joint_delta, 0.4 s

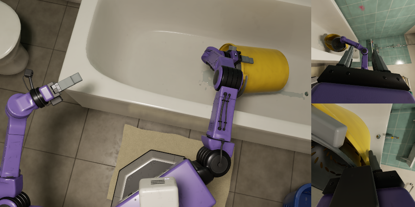R joints 109 44 -7 74 -65 -86 74, 331 -721 360, -52 -77 -36, -7 -39 92, 34. L joints 91 39 106 83 144 61 -13, 554 -5 760, -5 -100 -6, -35 -4 94, 55. Torso joints 378. Camera 168 -53 1715, 17 -13 -98, -55 -84 1

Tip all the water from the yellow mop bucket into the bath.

R497493496502503490513466 L499503501502501500499500
